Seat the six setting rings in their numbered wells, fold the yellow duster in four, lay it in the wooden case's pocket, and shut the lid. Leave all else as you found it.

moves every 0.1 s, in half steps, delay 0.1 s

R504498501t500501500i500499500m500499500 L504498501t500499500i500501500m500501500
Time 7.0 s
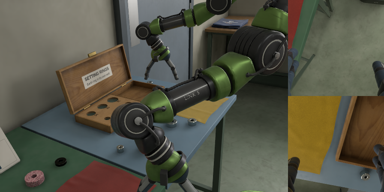C525 R512625576500600500403500523126t500425646i512574647m488574647e574539564 L506625373500600500597500477126t500575645i512426647m488426647e563547415

R504498501501500503500t500509500i500491500m500491500 L503496503500498506500t500491500i500509500m500509500
R502498501500500504500t500512500i500488500m500488500 L504494508498496516500t500488500i500512500m500512500
Rt500511500i500489500m500489500 L505492510497496518500t500489500i500511500m500511500
R504498501t500510499i500490499m500490499 Lt500489500i500511500m500511500
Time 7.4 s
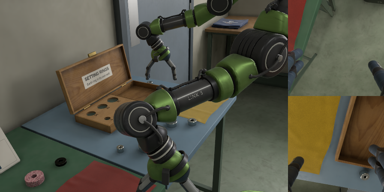C525 R511625576498600501403498523109t500436646i512562647m488562647e576540563 L506625374493600499597506478109t500564646i512438647m488438647e568551417

Rt500503500i500501500m500501500 Lt500497500i500500499m500500499
Rt500509501i500494501m500494501 L501498503501500503500t500491501i500506501m500506501
Rt500503500i500496500m500496500 Lt500497500i500503500m500503500
Rt500504499i500497499m500497499 L502498501t500497500i500505500m500505500
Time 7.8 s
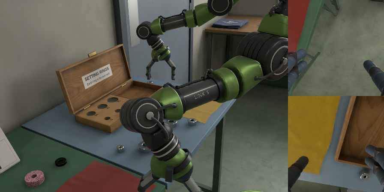C525 R512625576498600500403498523095t500445646i512556647m488556647e576540564 L506624374491600499597509479095t500556646i512443647m488443647e569552418

Rt500501499i500498499m500498499 Lt500498499i500503499m500503499
Rt500506500i500496500m500496500 Lt500493500i500505500m500505500
Rt500518500i500486501m500486501 Lt500480499i500514500m500514500
Rt500499500i500499500m500499500 L506496502t500501500i500501500m500501500
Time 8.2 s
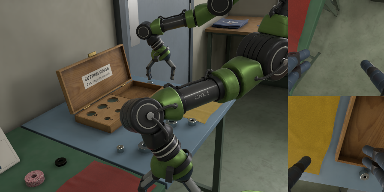C525 R512625576498600500403498523088t500448646i512553647m488553647e576540564 L506624374491600500597509479086t500551646i512448647m488448647e569552418

L506496502i500497500m500497500
L506496502
Rt500496500
Rt500499500
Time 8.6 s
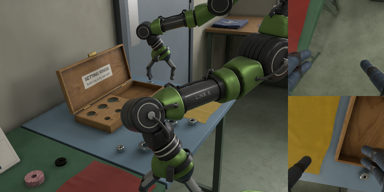C525 R512625576498600500403498523089t500446646i512552647m488552647e576540564 L506624374491600499597509479088t500553646i512448647m488448647e570552418

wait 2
R501500503501504503500 L504494508498498506500
R497500507505508504500 L503490514496494511500
R493500514509514510500 L505486521492488521500
R487498523514520514500 L503482527488484526500
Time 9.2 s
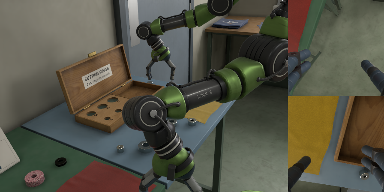C525 R511625577497600502404496526090t500446646i512553647m488553647e576541564 L506623375487599498597513481089t500554646i512448647m488448647e574555421

R482498530518530520500 L502474546483474534500
R478496535521538523500 L501462565474462540500
R476492540522548527500 L501454582474450546500
R477486545522556532500 L500450590475444550500
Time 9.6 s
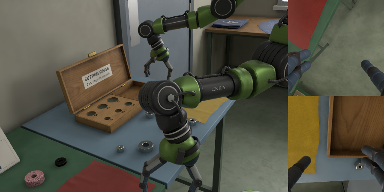C525 R507625582487598515411482543090t500446646i512553647m488553647e581545563 L506618383468593482595532495090t500554646i512448647m488448647e588563431

R482480547521562536500 L500448590482440553500
R488474544521566536500 L499450587490440556500
R495468541516568536500 L498450585498440557500
R502462535512568537500 L499452583503440559500
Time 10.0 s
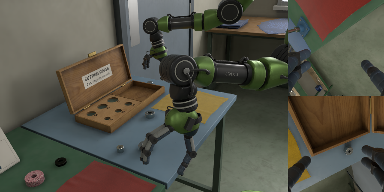C525 R503622591477591535439459568090t500446646i512553647m488553647e590551563 L505609399451576458576561522090t500554646i512447647m488448647e604567440

R508460529506570536500 L497452582511438557500
R514456526503570537500 L497452582518438556500
R520454520497570535500 L497452582525440554500
R524452515495568537500 L495450581530442552500
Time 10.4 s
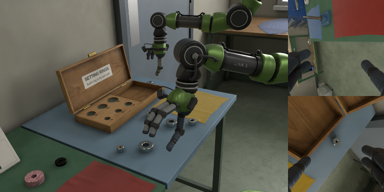C525 R504614596476584549484447583090t500446646i512553647m488553647e600557561 L504600413447562442537579549090t500554646i512447647m488448647e613568442

R529450509489568536500 L496450580537444548500
R531448503484568537500 L496450578543444546500
R533446497480566537500 L497450576548446542500
R535444492477564538500 L496450578554448539500
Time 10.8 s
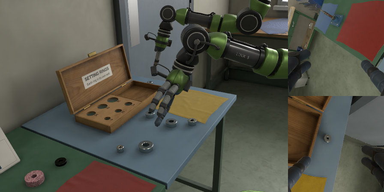C525 R508606598479583552525453585090t500446646i512553647m488553647e607561560 L503592426450560437498572570090t500554646i512447647m488448647e615568443

R538442484473562537500 L495450575557452536500
R540438479469560537500 L495450575562456534500
R540434474464556538500 L497450571566458529500
R537430469459554540500 L497450571570462524500
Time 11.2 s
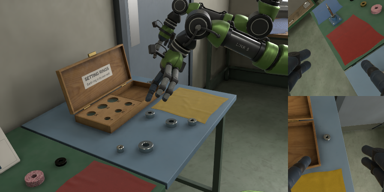C525 R515595595479587545569481570090t500446646i512553647m488553647e621565556 L502583441454571447457535583090t500554646i512447647m488448647e615568443

R537426463457552540500 L497450570573466521500
R537422458455548541500 L496450569577470518500
R535420458456542539500 L497452565576474514500
R533422459457534535500 L496456561573478510500
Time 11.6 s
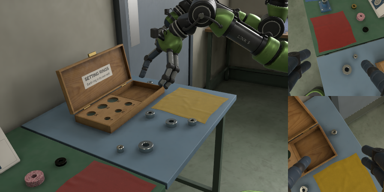C525 R521583589470590532587512548090t500446646i512553647m488553647e629567554 L501575453453583469440496580090t500554646i512447647m488447647e614568443

R529430464463526529500 L499462553564484507500
R525440469467520524500 L498470544556488504500
R520454475476516519500 L500476534544492502500
R513466482482512515500 L499482525534496500500
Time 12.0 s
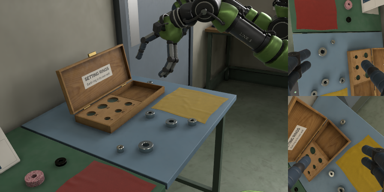C525 R526571582457589517589538526090t500446646i512553647m488553647e637568551 L500568464452588499432463564090t500554646i512447647m488447647e614568443

R509478488488506508500 L500488517522498500500
hold
hold
L503498499
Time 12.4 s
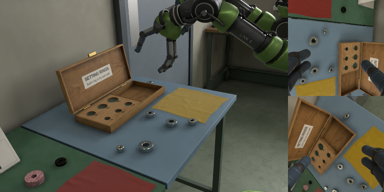C525 R527566579452587511587546518090t500446646i512553647m488553647e640568550 L500566468452587512430454555090t500554646i512447647m488447647e614568443

hold
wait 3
R504498500 L501500498
hold
L501500498
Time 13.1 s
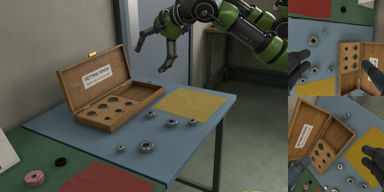C525 R527566579452587511587546518090t500446646i512553647m488553647e640568550 L500566468452587512430454555090t500554646i512447647m488447647e614568443

hold
hold
B500501498
B502505488
B504511472
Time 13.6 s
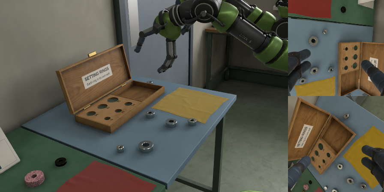C525 R528566581452587512587546517090t500446646i512553647m488553647e641568550 L499566469452587512431454556090t500554646i512447647m488447647e613568442

B507518455
L498502495502500501500 B509523442
B511526435
L500500496 B511526433
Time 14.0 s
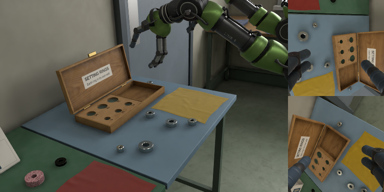C525 R536566589454587518589546505090t500446646i512553647m488553647e643568545 L493566483454587519439454565090t500554646i512447647m488447647e604568441

B510525437
B508521447
B506515461
B504508478
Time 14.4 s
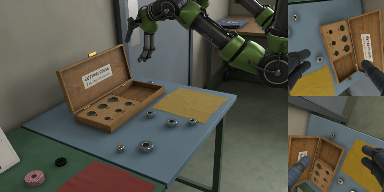C525 R548566598458587526588546489090t500446646i512553647m488553647e646568535 L486566501458587527452453574090t500554646i512447647m488447647e587568441

hold
hold
hold
hold
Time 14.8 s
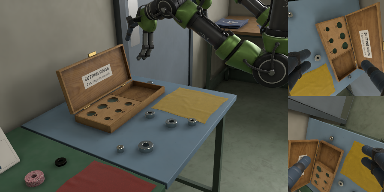C525 R550566600458587527588546487090t500446646i512553647m488553647e646568534 L486566504458587528453453575090t500554646i512447647m488447647e586568441

hold
hold
R501502498 L501502498
R503508499e500510500 L503508499e500510500
